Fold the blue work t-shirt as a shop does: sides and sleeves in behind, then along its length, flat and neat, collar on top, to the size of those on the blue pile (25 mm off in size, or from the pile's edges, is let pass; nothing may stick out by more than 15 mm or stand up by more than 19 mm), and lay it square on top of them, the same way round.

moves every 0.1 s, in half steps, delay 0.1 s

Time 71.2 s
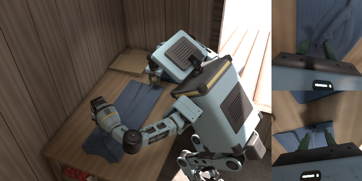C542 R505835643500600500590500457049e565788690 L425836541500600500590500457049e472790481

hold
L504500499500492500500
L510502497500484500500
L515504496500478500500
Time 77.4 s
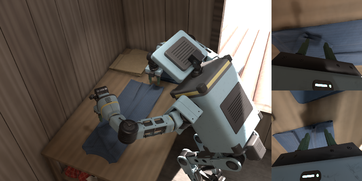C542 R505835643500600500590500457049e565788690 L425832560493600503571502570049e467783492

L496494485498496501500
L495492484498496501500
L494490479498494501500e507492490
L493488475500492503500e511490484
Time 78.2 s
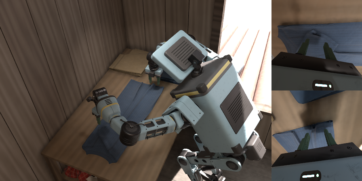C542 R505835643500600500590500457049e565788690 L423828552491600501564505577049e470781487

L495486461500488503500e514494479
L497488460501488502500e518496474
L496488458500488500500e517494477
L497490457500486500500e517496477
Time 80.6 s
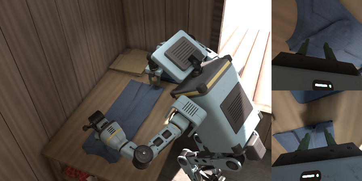C542 R505835643500600500590500457049e565788690 L430833521506598517519482596049e484802466

L509506538505504494500e482522519
L509506541504506495500e478522524
L507500542502506496500e480514523
L508498544502506496500e480510523
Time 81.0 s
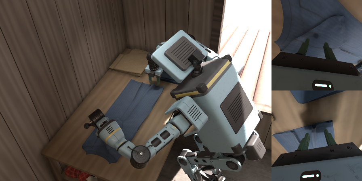C542 R505835643500600500590500457049e565788690 L432835529511597521521477595049e481806470

L508494544503506498500e480504523
L509492546502508499500e478504527
L508488544499508498500e476500531
L507486542497508500500e477496530
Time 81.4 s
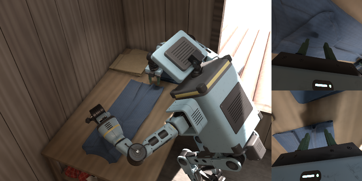C542 R505835643500600500590500457049e565788690 L434834539514597522525475594049e476807475

L507484540497508502500e479490529
L509482538497508502500e481488527
L508480537497508502500e482484526
L508478534495508504500e484484525
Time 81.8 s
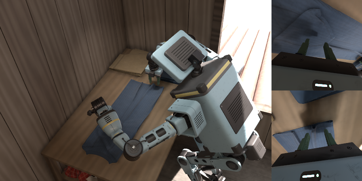C542 R505835643500600500590500457049e565788690 L436831548515597518531478593049e471806481

L509476531494508505500e485482524
L506478528494506505500e487480522
L505478524494506505500e489478521
L506476521494504505500e489478521
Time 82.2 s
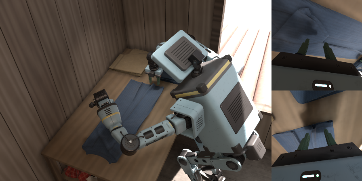C542 R505835643500600500590500457049e565788690 L437826555513598514537483591049e468802487

L506476521495504506500e492474516
L506478518495504506500e494474515
L505478516495504506500e494474515
L504480512492502506500e493478518
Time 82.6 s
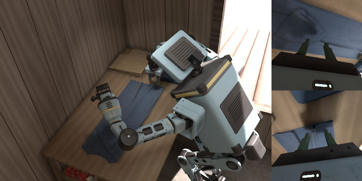C542 R505835643500600500590500457049e565788690 L438821559509599509540488591049e466796491

L503480510494502505500e494482515
Re500500500 L502482509495502506500e498480511
L502484506496500505500e499482508
L502484506496500505500e499484508
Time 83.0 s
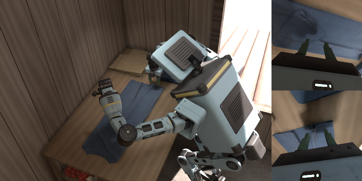C542 R505835643500600500590500457049e565788690 L439817561504600504542495590049e465792494

L502488506495500504500e501484504
L502490503495502504500e501484504
L502490503
L501494502498500501500
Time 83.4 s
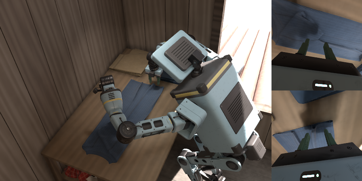C542 R505835643500600500590500457049e565788690 L440814562501600501543499590049e465788495

L500496500
L500498500498500501500
hold
hold
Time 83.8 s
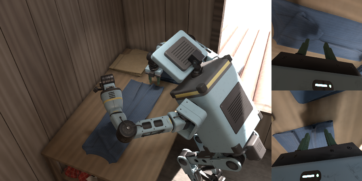C542 R505835643500600500590500457049e565788690 L440813563500600500543500590049e465788496

R500500500500498500492 L500500503500500500492
R502500499500494500500 L504502515
R502500499500486500493 L509506528500500500495
R500500497500482500500 L512510539
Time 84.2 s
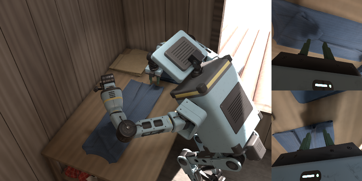C542 R505835643500600500591500458041e565788690 L440813564500600500543500590041e464787497

R502500496500480500500 L513510543
R502500496500476500500 L513512548e491492532
R503498498500474500500 L516512554
R502498496500472500500 L516512558
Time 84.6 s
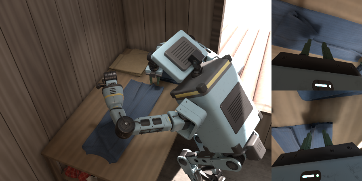C542 R506835643500600500596500473036e565789690 L443815573500600500543500590036e462787503

R502500496500472500500 L518514560
R504500495500470500500 L519514561
R504498495500468500500 L518516564
R502498496500468500500 L518516567
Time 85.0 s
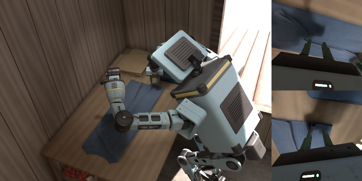C542 R506835642500600499600500494036e565789690 L447818586500600500543500590036e460786514

R502500496502468499500 L519516568e496494558
R504500495502466499500 L520516570501500502500e498496557
R504500495500466500500 L522516571e500498560
R504500495500466500500 L523518573e502502566
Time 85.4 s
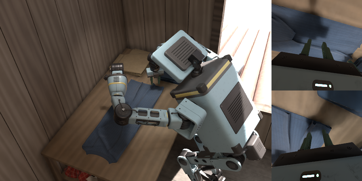C542 R507834641500600500598500518036e564789690 L451822600500600500543500590036e459786526

R504500495500466500500 L520516573e505500566
R504498495500464500500 L520516573e509500568
R504498495500464500500 L522516571e511498564
R504500495500466500500 L522518571e515504569
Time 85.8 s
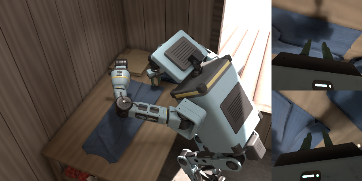C542 R508834640500600500590500543036e564790690 L456825616500600500543500590036e460786541

R502500496500468500500 L520514570e517506565
R502498496500468500500 L519514568e520502563
R504500495500468500500 L520516565
R504498495500470500500 L518514564
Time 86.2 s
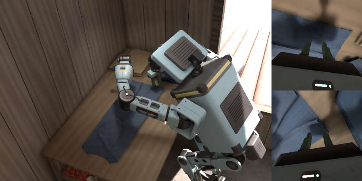C542 R508834639500600500577500564036e564791690 L460829631500600500543500590036e464786555

R502500496500472500500 L518514560
R502500496500472500500 L516514558
R502500496500474500500 L516514554
R502498496500476500500 L515512549
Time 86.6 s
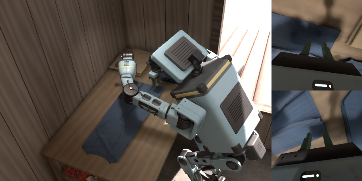C542 R509834638500600500561500579036e564791690 L464832644500600500543500590036e470788568

R502498496502478499500 L512510546
R502500496502480499500 L511508542
R503500498500484500500 L511508534
R502500499500490500500 L507504520
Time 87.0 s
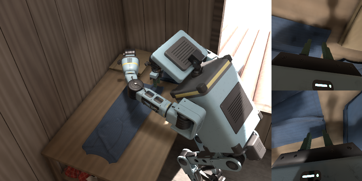C542 R509834637500600500547500589036e563792689 L467835654500600500543500590036e477789578

hold
hold
hold
L498500501
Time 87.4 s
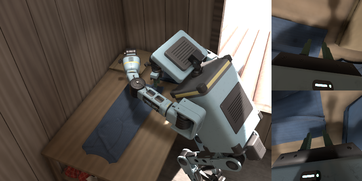C542 R509834637500600500542500591036e563792689 L468835656500600500543500590036e479789581

R501504502 L498504501
R503510500 L500510503
R504512502 L500512503
R502512503 L500512503
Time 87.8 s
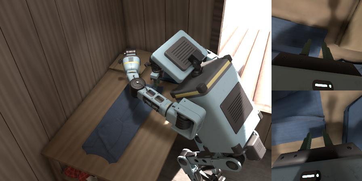C542 R510835637500600500543500590036e563792689 L468836657500600500543500590036e479790581

R502510503 L500512503
R501510502 L500512503
R503510500 L500510503
R503512500 L500510503
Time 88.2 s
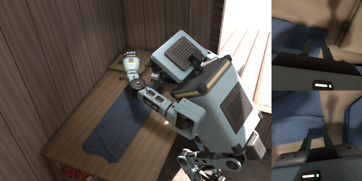C542 R510837637500600500543500590036e564794690 L468839657500600500543500590036e479791581

R504512502 L500512503
R501512502 L501512502
R500512500 L500512500
R500512500 L500512500
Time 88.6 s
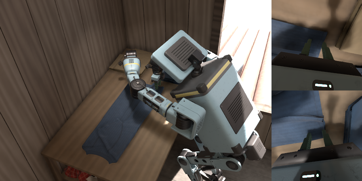C542 R511839638500600500543500590036e565795691 L468841658500600500543500590036e479793582

R500512500 L500512500e499498498
R500510500 L500510500501498502500
R500510500 L500510500
R500512500 L500512500500500500500
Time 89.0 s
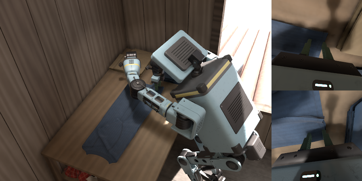C542 R511842638500600500543500590036e565796691 L468843658500600500543500590036e479793581

R500512500 L500512500
R500512500 L500512500
R500512500 L500512500
R500512500 L500510500
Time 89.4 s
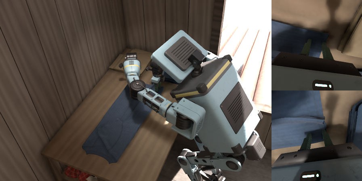C542 R511844638500600500543500590036e565798691 L468846658500600500543500590036e478794581

R500510500 L500510500
R500510500 L500510500
R500500500 L500498500
R500498500
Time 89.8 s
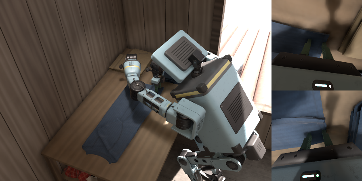C542 R511846638500600501543500590036e565799691 L468848658500600500543500590036e478795581

hold
L500500500
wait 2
R500502500
R500504500 L500504500
R500504500497500500500 L500506500
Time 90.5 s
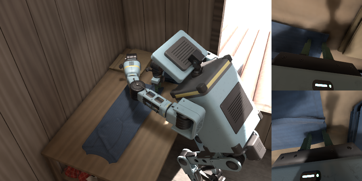C542 R511846638500600500543500590036e565799691 L468847658500600500543500590036e478795581

R500504500 L500508500
R500506500 L498508501
L500508500
hold
hold
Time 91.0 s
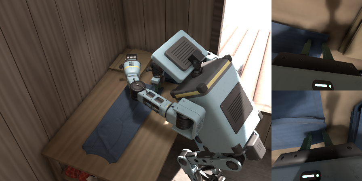C542 R511846638500600500543500590036e565799691 L468848658500600501543500590036e478796581

hold
hold
R500506500500500500492 L498508501500500500492
hold
R500506500500500500492 L499506498499500498492
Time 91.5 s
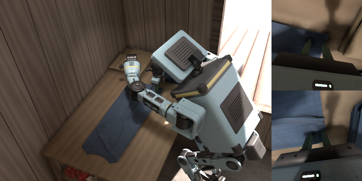C542 R511846638500600500543500590029e565799691 L468848658500600501542499591029e478796581

L499508498497500500492
R499506498500500500492
L500508500500500500492
R500506500499500498494
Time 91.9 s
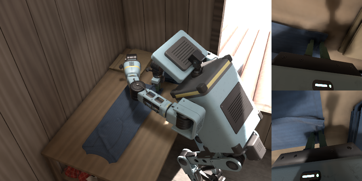C542 R511846638500600500543500590014e565799691 L468848658500600500543500590015e478796581

L499506498500500500494
R498504501500500500497
R498506501 L498508501498500501497
R500506500500500500497
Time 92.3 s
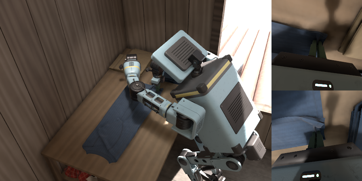C542 R511846638500600500543500590003e565799691 L468848658500600501542499591003e478796581

hold
hold
L500506500500500500497
hold
L498508501
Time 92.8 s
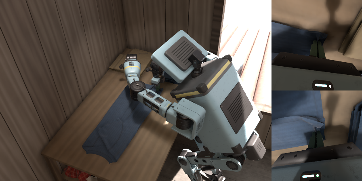C542 R511846638500600500543500590003e565799691 L468848658499600500542500591002e478796581

hold
hold
hold
R500508500
hold
R500506500
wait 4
R500500500 L500500500499500498500
R500492500 L500494500
R500484500 L499486498499502498500
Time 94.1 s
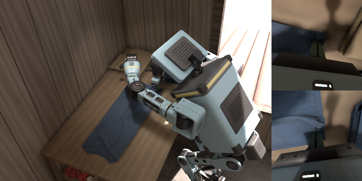C542 R511846637500600500543500590003e565799691 L468848658500600500542500591002e478796581

R499478498 L499478496
R496478495 L499478496
R496482495 L498482497
R499490498 L499490498
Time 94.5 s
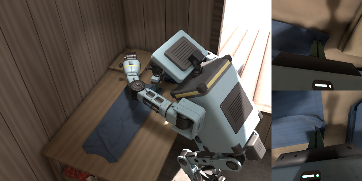C542 R510842637500600500543500590003e564797690 L468844657500600500543500590002e478794581

R500496500 L499496498
L500500500
hold
hold
hold
